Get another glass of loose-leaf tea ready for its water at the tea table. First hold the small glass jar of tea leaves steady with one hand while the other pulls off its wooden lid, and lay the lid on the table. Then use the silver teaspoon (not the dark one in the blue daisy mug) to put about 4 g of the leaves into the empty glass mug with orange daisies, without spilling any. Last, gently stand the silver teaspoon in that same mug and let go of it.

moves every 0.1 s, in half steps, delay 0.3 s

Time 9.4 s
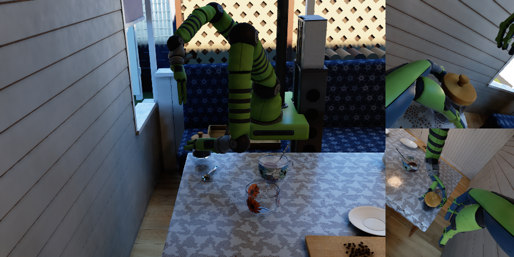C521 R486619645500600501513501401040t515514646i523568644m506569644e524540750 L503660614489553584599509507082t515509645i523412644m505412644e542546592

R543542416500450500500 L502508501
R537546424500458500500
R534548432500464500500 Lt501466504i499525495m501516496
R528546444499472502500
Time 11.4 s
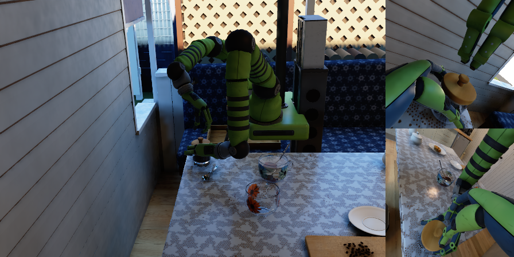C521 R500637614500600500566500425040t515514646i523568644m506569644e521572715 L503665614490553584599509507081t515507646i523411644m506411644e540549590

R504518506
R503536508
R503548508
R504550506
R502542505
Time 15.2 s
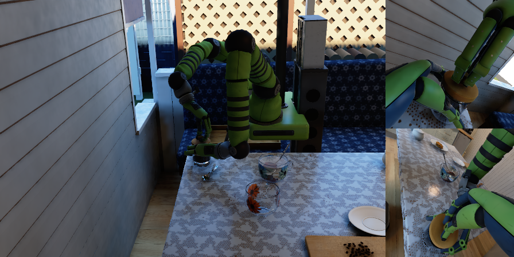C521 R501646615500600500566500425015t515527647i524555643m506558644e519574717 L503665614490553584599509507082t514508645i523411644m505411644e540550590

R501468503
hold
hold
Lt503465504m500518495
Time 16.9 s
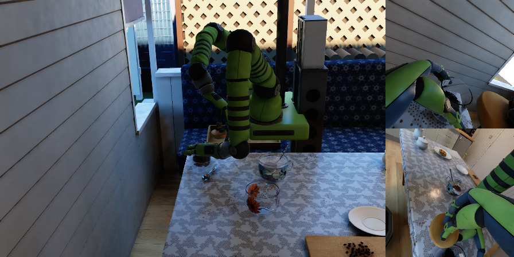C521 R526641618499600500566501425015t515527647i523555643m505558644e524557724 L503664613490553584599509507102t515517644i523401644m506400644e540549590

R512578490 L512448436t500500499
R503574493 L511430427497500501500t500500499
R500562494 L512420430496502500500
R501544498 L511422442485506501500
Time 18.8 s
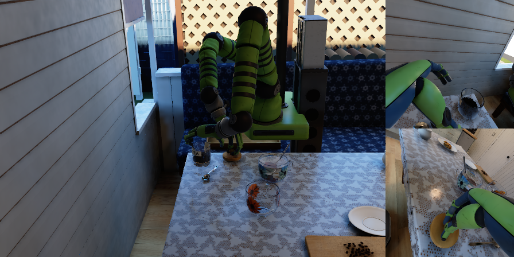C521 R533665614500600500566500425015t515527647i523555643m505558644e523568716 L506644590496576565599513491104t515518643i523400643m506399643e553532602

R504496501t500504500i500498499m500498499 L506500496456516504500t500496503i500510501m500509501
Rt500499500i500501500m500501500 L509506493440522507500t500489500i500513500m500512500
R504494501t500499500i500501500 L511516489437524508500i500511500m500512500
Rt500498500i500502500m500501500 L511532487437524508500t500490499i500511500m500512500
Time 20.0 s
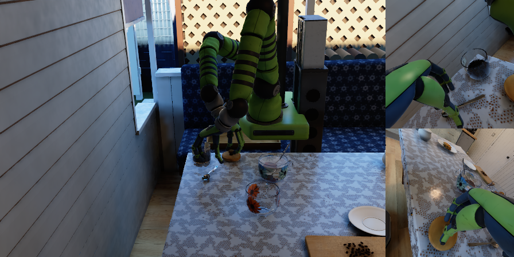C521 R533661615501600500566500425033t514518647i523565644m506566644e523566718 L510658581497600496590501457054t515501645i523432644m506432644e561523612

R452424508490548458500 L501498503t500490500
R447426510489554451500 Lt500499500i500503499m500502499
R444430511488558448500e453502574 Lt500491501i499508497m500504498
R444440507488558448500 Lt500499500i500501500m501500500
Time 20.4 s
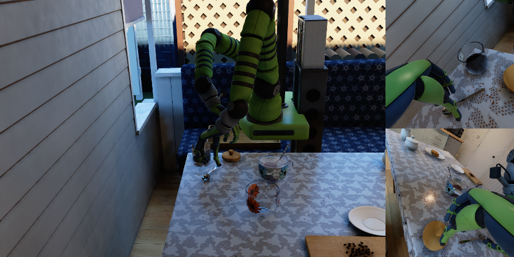C521 R528648615515599495551488415033t514517647i523565644m506565644e517563727 L510659581496600492589500455034t515486647i523437644m506437644e561523612

R445450505488558448500 Lt500492500i500502499m500501499
R446460501488558448500 Lt500502499i501495502m500498501
R447470499488558448500 Lt500501500
R448478497488558448500
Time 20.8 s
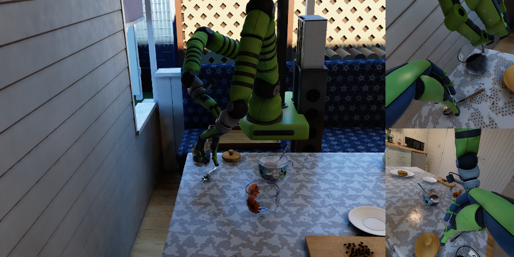C521 R520636615540589478512471405033t514517647i523565644m506565644e509564740 L510659581496600492589500455025t515480647i523441643m506439643e561523612

R448482495488558448500 Li500499500
R449484493488560448500
R453484495487560450500
R453484493487560450500
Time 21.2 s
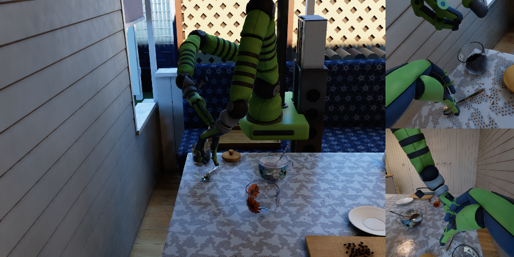C521 R510630613554570454467468411033t514517647i523565644m506565644e501572752 L510659581496600492589500455028t515481647i523438644m506438644e561523612

R455484494487558450500
R455482494488558448500
R455482494488558448500
R456482492488558448500
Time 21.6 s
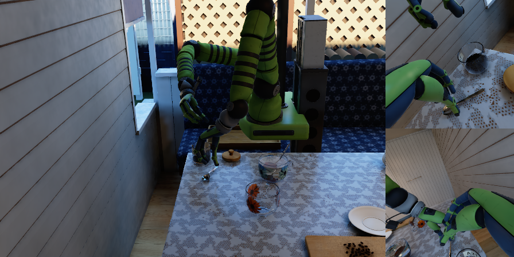C521 R501626610551548429428478433033t514517647i523565644m506565644e493592761 L510659581496600492589500455028t515481647i523438644m506438644e561523612

R459482491487558450500e508618473
R465482491487554455500e513590460
R469486492490548460500e514562456
R479488494492536469500e511528466
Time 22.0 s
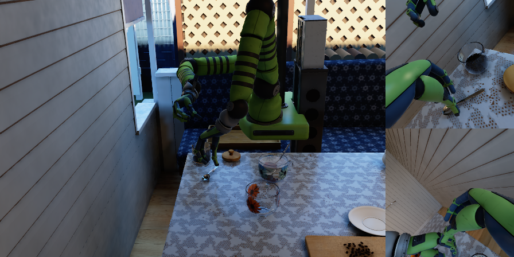C521 R492622608535528411407502464033t514517647i523565644m506565644e492615761 L510659581496600492589500455028t515481647i523438644m506438644e561523612

R486490497494524481500e507508477
R494494498497512490500e503496486
hold
R502498501500502500500
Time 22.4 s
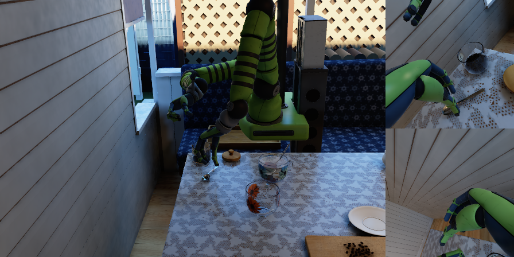C521 R485619606514516402403524490033t514517647i523565644m506565644e494622755 L510659581496600492589500455028t515481647i523438644m506438644e561523612

hold
hold
L502502501t500499500i500503500m500503500
L502508501t500496499
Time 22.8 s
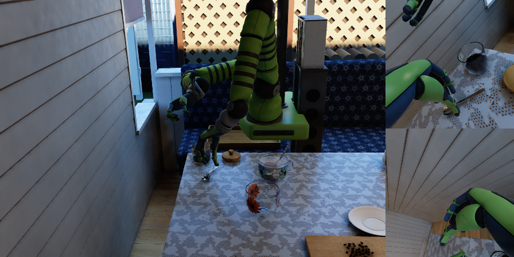C521 R484619605511515402404526494033t514517647i523565644m506565644e494622755 L510659581496600492589500455028t515481647i523438644m506438644e561523612

L502520501i500503500
L500528500t500499500
L500534500t500494500i499505498m500503499
L500534500499498502500t499500500i500501500m501500500
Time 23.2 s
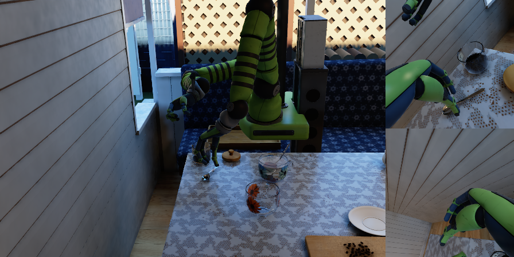C521 R484619605511515402404526494033t514517647i523565644m506565644e494622755 L510660581496600492589500455024t515479647i523440644m506441644e560524611

L501528498i500499500
L502518501t500502500m500499501
L502508501500500500500
hold
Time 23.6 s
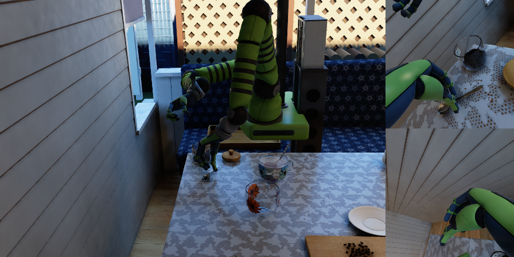C521 R484619605511516402404526494033t514517647i523565644m506565644e494622755 L510667581496600492590500456018t515475647i523443643m506442643e556527607

hold
hold
hold
L501500503
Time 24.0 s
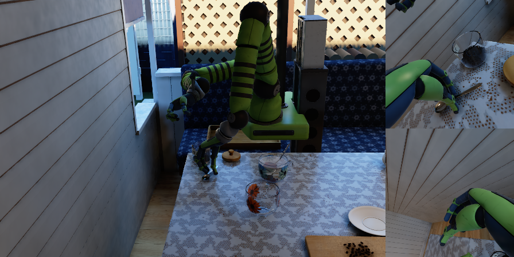C521 R484619605511515402404526494033t514517647i523565644m506565644e494622755 L510669580496600492590500456020t515476647i523441643m506441644e555528606

L501504503
L502506501
L502506501
L502506501
L501506503
L501506503
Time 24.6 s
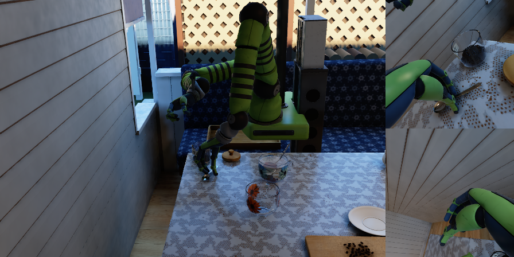C521 R484619605511515402404526494033t514517647i523565644m506565644e494622755 L510670580496600492590500456020t515476647i523441643m506441644e554529605

L502498501
Li500500501
hold
Lt500501500
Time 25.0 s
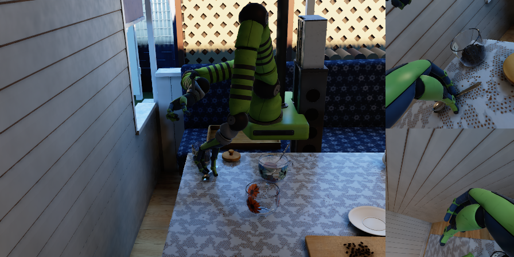C521 R484619605511515402404526494033t514517647i523565644m506565644e494622755 L509670581496600492590500456021t515477647i523441643m506441644e554529605

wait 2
Lt500499500i500502500m500502500
Lt500495500i500506500m500506500
hold
Lt500495500i500506500m500506500
Lt500495500i500506500m500506500
Lt500495500i500506500m500506500
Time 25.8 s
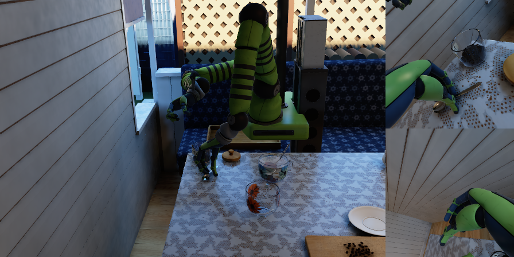C521 R484619605511515402404526494033t514517647i523565644m506565644e494622755 L509670580496600492590500456016t515476647i523445644m506445644e554529605

Li500506500m500506500
Lt500499500i500505500
Lt501495500i499503498m500501498
Lt501488500i498504497m500502498
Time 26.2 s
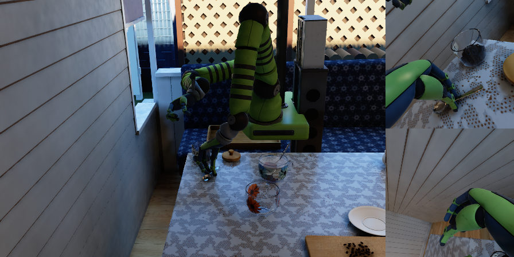C521 R484619605511515402404526494033t514517647i523565644m506565644e494622755 L510670580496600492590500456006t515472646i523451644m506452644e554529605

Lt501483499i498506496m500503497
hold
Li499508497m500505498
L501498503t502486499i498508497m500506498
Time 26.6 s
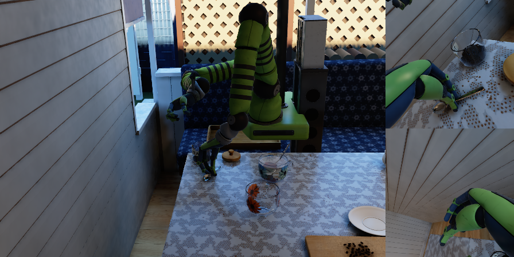C521 R484619605511515402404526494033t514517647i523565644m506565644e494622755 L510670580496600492590500456003t514471646i523453643m506453644e554529605

Lm499507497
hold
hold
L501496503
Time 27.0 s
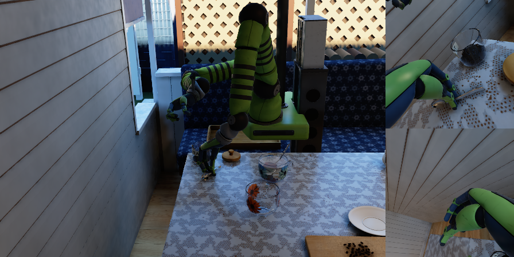C521 R484619605511515402404526494033t514517647i523565644m506565644e494622755 L510670580496600492590500456000t514468646i523454643m507453644e554529605

L501492503
L502478501
L502460501
L501440498504496501500
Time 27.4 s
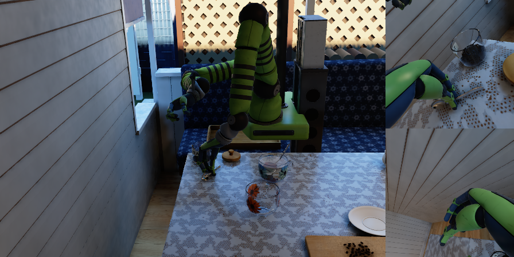C521 R484619605511515402404526494033t514517647i523565644m506565644e494622755 L510670581496600492590500456000t514468646i522454644m506454644e554529605

L497428497508492501500
L495426492519482501500
L490430488529474502500
L486444482539464504500
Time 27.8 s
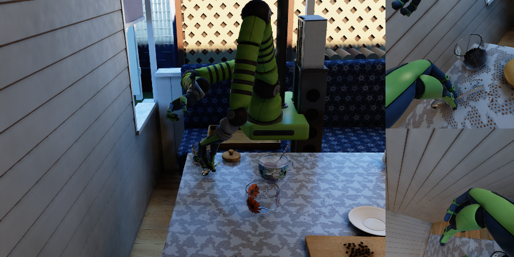C521 R484619605511515402404526494033t514517647i523565644m506565644e494622755 L509663580496600493590501457000t514468646i522454644m506454644e559525610

L484454479544460504500
L483462477547456505500
L485466477547456505500
L485466477549454506500
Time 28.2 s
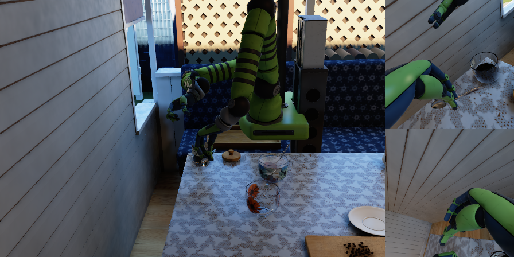C521 R484619605511515402404526494033t514517647i523565644m506565644e494622755 L507651579494599511596509474000t514468646i522454644m506454644e562523611

L484468479549454506500
L484468479549454506500
L486468480547456505500
L486468482547456505500
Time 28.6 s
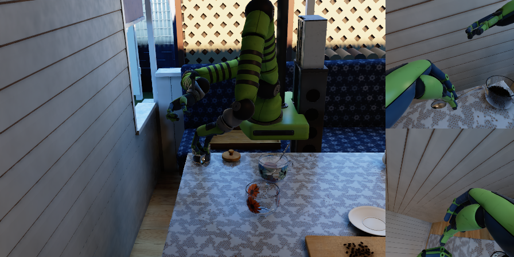C521 R484619605511516402404526494033t514517647i523565644m506565644e494622755 L503645576485591538599514506000t514468646i522454644m506454644e559526608

R502498501 L487468482547456505500
R503502493 L487470482547454505500
R505506482e503486482 L487470482547454505500
R508512467e505474470 L489470485549454506500
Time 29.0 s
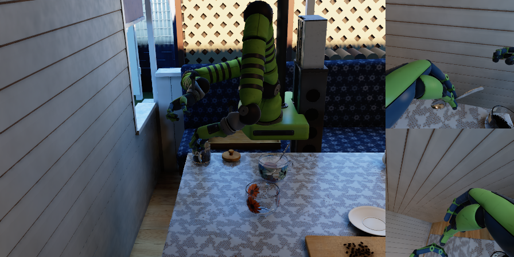C521 R484619605511515402404526494033t514517647i523565644m506565644e494622755 L499639573469576557592510537000t514468646i522454644m506454644e558528605

R509514454 L488470487549456506500
R509520443 L488470487547456505500
R509524437 L487470489547456505500
R510526433e524488432 L487470489547454505500
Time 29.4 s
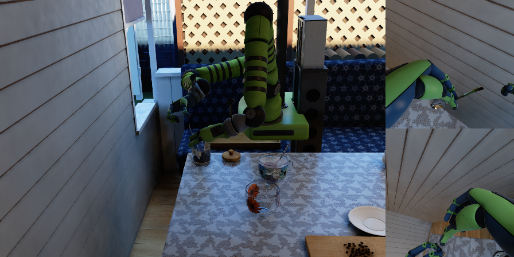C521 R485620601511515402404526494033t514517647i523565644m506565644e495619750 L495632570449556566578497563000t514468646i522454644m506454644e558529605

R511524431e526478431 L486470491547454505500
R509522437 L488470493545458504500
R508518445 L489474494539464504500
R507514460 L493480495531472503500
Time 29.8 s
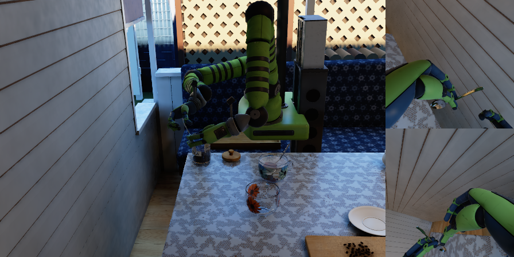C521 R486625589511516402404526494033t514517647i523565644m506565644e499617739 L492626568430534562558477578000t514468646i522454644m506454644e560527607

R506510472 L496486499521480501500
L497490501
L499494502504496500500
R502498501
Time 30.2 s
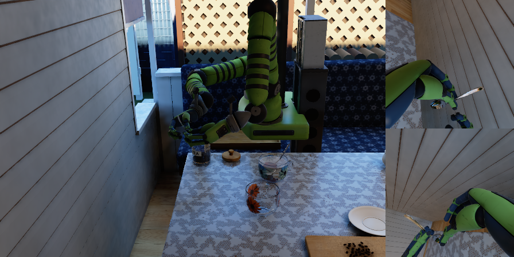C521 R487628580511515402404526494033t514517647i523565644m506565644e502617730 L489621566417519552541459581000t514468646i522454644m506454644e563524609

hold
hold
R508500495500504500500t501501500i500498500m500498500
R514502486497508501500m500499500e514494475
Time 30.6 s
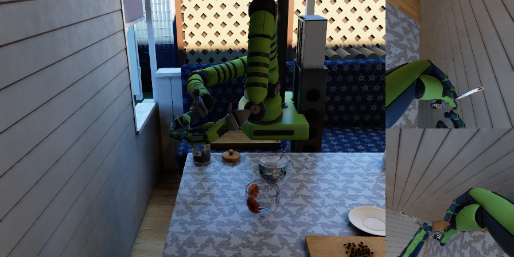C521 R487629578511515402404526494033t514517647i523565644m506565644e503617730 L488621565415518550539456581000t514468646i522454644m506454644e563524610

R519504473497512501500t501507500i499495498m500498499e523484462
R515506465497512501500t500501500i500499500m500499500
R510506461500510500500t500505500i499496499m500497499e533482453
R503506465t500498500i500502501m500500501e530476454
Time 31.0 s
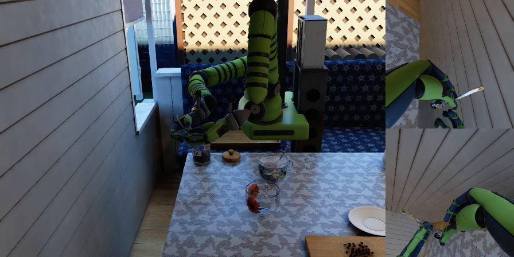C521 R488630576507515401403526497029t515519647i523562644m506563643e505616726 L488621565415518550539456581000t514468646i522454644m506454644e563524610

R499502474e522478470
R497500484e515490478
Re509498488 Le499502497
hold
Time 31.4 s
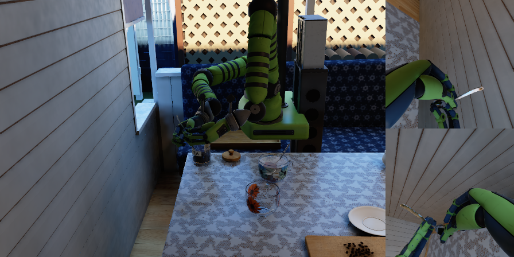C521 R489631569502515401403526501027t515520647i523562644m506562644e510612718 L488621565415518550539456581000t514468646i522454644m506454644e563524610

hold
hold
hold
Rt500502500i500497500m500497500
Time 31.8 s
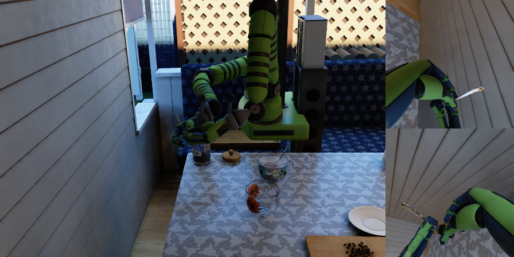C521 R489631568502515401403526502028t515519647i523562644m506563644e511612717 L488621565415518550539456581000t514468646i522454644m506454644e563524610

Rt500504500i500495500m500494500
Ri500495500
Rt500504500i500495500m500494500
Rt500499500i500495500m500494500
Ri500495500m500494500
